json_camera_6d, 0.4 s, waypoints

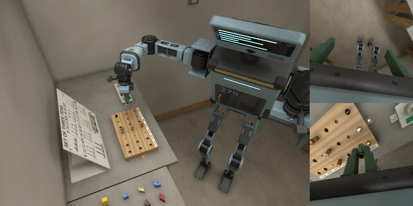R -160 -21 1256, 2 73 68, -2 -68 73, 14. L 408 110 712, 2 73 69, -85 -35 39, 110. Base. Camera 988, -2 -73 -68
{"right": {"position": [-0.160, -0.021, 1.256], "rotation": [-1.000, 0.026, 0.004, -0.015, -0.680, 0.733], "gripper": 0.014}, "left": {"position": [0.408, 0.110, 0.712], "rotation": [-0.526, 0.591, -0.612, -0.851, -0.348, 0.394], "gripper": 0.110}, "base": [0.000, 0.000, 0.000]}

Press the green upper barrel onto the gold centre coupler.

{"right": {"position": [-0.200, -0.134, 1.331], "rotation": [-1.000, 0.025, 0.003, -0.014, -0.683, 0.731], "gripper": 0.000}, "left": {"position": [0.408, 0.110, 0.712], "rotation": [-0.526, 0.590, -0.612, -0.850, -0.348, 0.394], "gripper": 0.110}, "base": [0.000, 0.000, 0.000]}
